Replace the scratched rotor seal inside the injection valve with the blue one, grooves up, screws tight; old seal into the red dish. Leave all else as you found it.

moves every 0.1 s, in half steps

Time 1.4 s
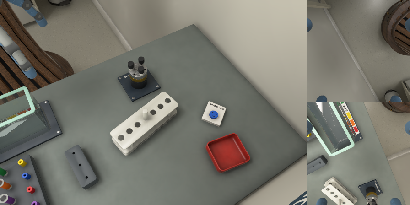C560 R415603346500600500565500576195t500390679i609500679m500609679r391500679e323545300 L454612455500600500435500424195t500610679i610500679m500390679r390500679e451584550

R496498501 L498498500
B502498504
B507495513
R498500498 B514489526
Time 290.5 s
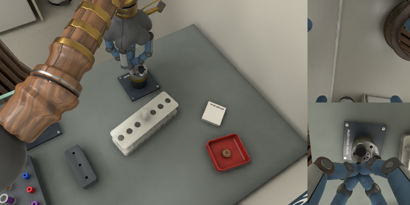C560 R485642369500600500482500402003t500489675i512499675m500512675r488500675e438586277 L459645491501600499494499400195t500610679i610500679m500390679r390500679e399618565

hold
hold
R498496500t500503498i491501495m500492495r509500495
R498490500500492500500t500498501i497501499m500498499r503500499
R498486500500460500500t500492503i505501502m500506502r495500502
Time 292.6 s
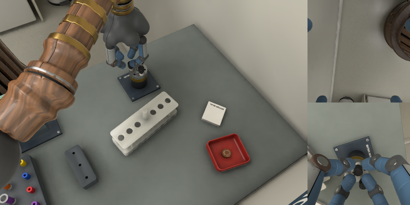C560 R482639369499600500546500589023t500478679i521500679m500521679r479500679e438583275 L459645491501600499494499400195t500610679i610500679m500390679r390500679e399618565

R498498498500406500500
R502498498500406498500e503498504
R505500495500408498500
R509498492500410500500e500496498
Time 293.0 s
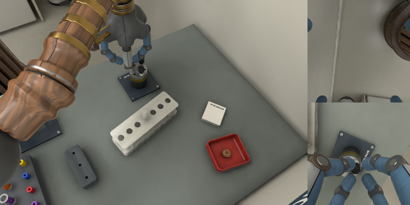C560 R483639368500600500476500597023t500478679i521500679m500521679r479500679e438583276 L459645491500600499494499400195t500610679i610500679m500390679r390500679e399618565

R512498490500410500500e500492498
R516498487500412500500e500498500
R516500487500412500500e500502500
R518500487500412498500e500498500
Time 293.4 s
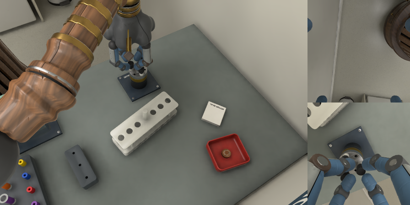C560 R486639366499600500420500561023t500478679i521500679m500521679r479500679e438582275 L459645491501600499494499400195t500610679i610500679m500390679r390500679e399618565

R518500489500414498500e503500504
R517498493500414500500e502498502
R515498493500412500500e502496502
R513498496500410500500e502498502
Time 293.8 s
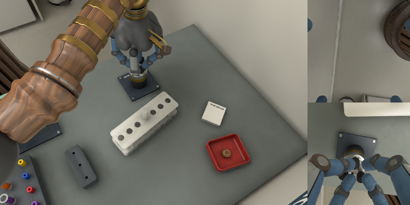C560 R491639364500600499400500498023t500478679i521500679m500521679r479500679e438581275 L459645491501600499494499400195t500610679i610500679m500390679r390500679e399618565

R510498498500410500500e505502507
R506500501502410498500e503500504
R502502500502406498500
R498504498500412500500
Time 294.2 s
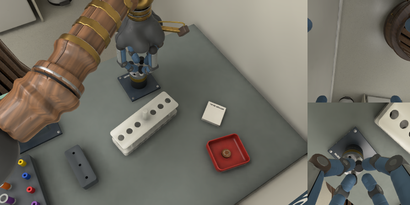C560 R493640364500600500425500434023t500478679i521500679m500521679r479500679e438581276 L459645491500600499494499400195t500610679i610500679m500390679r390500679e399618565

R498510498500446500500
R498516498
R498512498500498500500
hold
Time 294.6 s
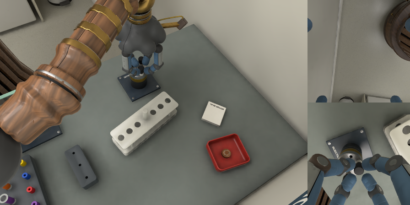C560 R493642364500600500443500418023t500478679i521500679m500521679r481500677e438582276 L459645491501600499494499400195t500610679i610500679m500390679r390500679e399618565

Rr497500502
hold
Rt500503500i497500500m500497500r499500502
Rt500505500i495500500m500495500r502500502
Rt500505500i495500500r503500501
Rt500501499i497500498m500497498r501500499
